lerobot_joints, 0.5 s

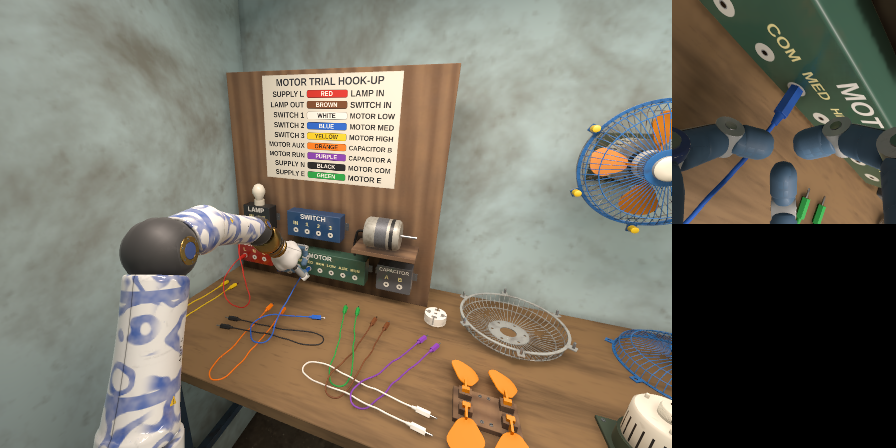R joints -28 22 -15 90 -26 31 105, 681 98 100, 68 -14 -72, 19 -92 35, 16, tips 0 -16 133, 14 8 133, -14 8 133. Torso joints 327. Base. Camera -66 -306 547, 88 35 -33, 37 -93 2
{"j1.pos": -28.1, "j2.pos": 21.8, "j3.pos": -15.2, "j4.pos": 90.5, "j5.pos": -25.8, "j6.pos": 31.2, "j7.pos": 104.7, "grip.pos": 11, "thumb_x.pos": 0.0, "thumb_y.pos": -16.2, "thumb_z.pos": 132.8, "index_x.pos": 13.7, "index_y.pos": 7.6, "index_z.pos": 132.8, "middle_x.pos": -14.3, "middle_y.pos": 7.8, "middle_z.pos": 132.9, "t1.pos": 326.5, "forward.pos": 0.0, "left.pos": 0.0, "turn_left.pos": 0.0}

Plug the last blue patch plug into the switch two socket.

{"j1.pos": -40.6, "j2.pos": 21.8, "j3.pos": -23.8, "j4.pos": 84.9, "j5.pos": -29.8, "j6.pos": 57.7, "j7.pos": 132.7, "grip.pos": 16, "thumb_x.pos": 0.0, "thumb_y.pos": -19.2, "thumb_z.pos": 132.8, "index_x.pos": 16.7, "index_y.pos": 9.6, "index_z.pos": 132.8, "middle_x.pos": -16.3, "middle_y.pos": 9.9, "middle_z.pos": 132.9, "t1.pos": 326.5, "forward.pos": 0.0, "left.pos": 0.0, "turn_left.pos": 0.0}
